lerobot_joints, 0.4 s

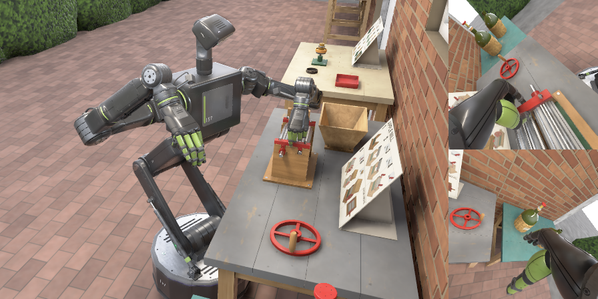R joints 119 79 -75 106 -90 97 -154, 402 -402 367, 0 0 -100, 100 0 0, 96, tips 15 -12 123, 21 106 124, 4 106 125, -13 107 122, -28 104 102. L joints 60 51 -41 129 86 -92 8, 358 155 180, -8 13 -99, -49 86 15, 5, tips 15 -33 124, 15 -62 125, 7 -45 63, -10 -43 56, -22 -42 51. Torso joints 313. Base. Camera 1165 -1013 925, -62 61 -49, 69 72 2
{"right_j1.pos": 118.5, "right_j2.pos": 79.4, "right_j3.pos": -74.8, "right_j4.pos": 106.1, "right_j5.pos": -89.6, "right_j6.pos": 97.3, "right_j7.pos": -153.5, "right_grip.pos": 100, "right_thumb_x.pos": 15.0, "right_thumb_y.pos": -12.0, "right_thumb_z.pos": 123.1, "right_index_x.pos": 21.1, "right_index_y.pos": 105.6, "right_index_z.pos": 124.2, "right_middle_x.pos": 4.0, "right_middle_y.pos": 106.3, "right_middle_z.pos": 125.3, "right_ring_x.pos": -12.5, "right_ring_y.pos": 106.7, "right_ring_z.pos": 121.6, "right_little_x.pos": -28.1, "right_little_y.pos": 104.4, "right_little_z.pos": 102.2, "left_j1.pos": 60.0, "left_j2.pos": 51.2, "left_j3.pos": -40.9, "left_j4.pos": 128.5, "left_j5.pos": 86.2, "left_j6.pos": -92.2, "left_j7.pos": 7.8, "left_grip.pos": 5, "left_thumb_x.pos": 14.8, "left_thumb_y.pos": -33.4, "left_thumb_z.pos": 123.8, "left_index_x.pos": 15.4, "left_index_y.pos": -61.7, "left_index_z.pos": 124.8, "left_middle_x.pos": 6.9, "left_middle_y.pos": -44.9, "left_middle_z.pos": 62.8, "left_ring_x.pos": -10.3, "left_ring_y.pos": -42.9, "left_ring_z.pos": 56.0, "left_little_x.pos": -21.8, "left_little_y.pos": -41.7, "left_little_z.pos": 51.1, "t1.pos": 313.0, "forward.pos": 0.0, "left.pos": 0.0, "turn_left.pos": 0.0}

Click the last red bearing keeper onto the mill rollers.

{"right_j1.pos": 118.6, "right_j2.pos": 79.2, "right_j3.pos": -74.8, "right_j4.pos": 106.0, "right_j5.pos": -89.6, "right_j6.pos": 97.3, "right_j7.pos": -153.5, "right_grip.pos": 100, "right_thumb_x.pos": 14.9, "right_thumb_y.pos": -12.0, "right_thumb_z.pos": 123.1, "right_index_x.pos": 21.1, "right_index_y.pos": 105.6, "right_index_z.pos": 124.3, "right_middle_x.pos": 3.9, "right_middle_y.pos": 106.3, "right_middle_z.pos": 125.3, "right_ring_x.pos": -12.6, "right_ring_y.pos": 106.7, "right_ring_z.pos": 121.6, "right_little_x.pos": -28.2, "right_little_y.pos": 104.3, "right_little_z.pos": 102.2, "left_j1.pos": 57.3, "left_j2.pos": 51.8, "left_j3.pos": -42.0, "left_j4.pos": 129.0, "left_j5.pos": 84.1, "left_j6.pos": -90.6, "left_j7.pos": 6.8, "left_grip.pos": 0, "left_thumb_x.pos": 19.8, "left_thumb_y.pos": -69.7, "left_thumb_z.pos": 105.9, "left_index_x.pos": 23.2, "left_index_y.pos": -26.2, "left_index_z.pos": 106.0, "left_middle_x.pos": 6.9, "left_middle_y.pos": -45.0, "left_middle_z.pos": 62.8, "left_ring_x.pos": -10.4, "left_ring_y.pos": -43.3, "left_ring_z.pos": 55.9, "left_little_x.pos": -21.2, "left_little_y.pos": -41.1, "left_little_z.pos": 51.4, "t1.pos": 312.4, "forward.pos": 0.0, "left.pos": 0.0, "turn_left.pos": 0.0}
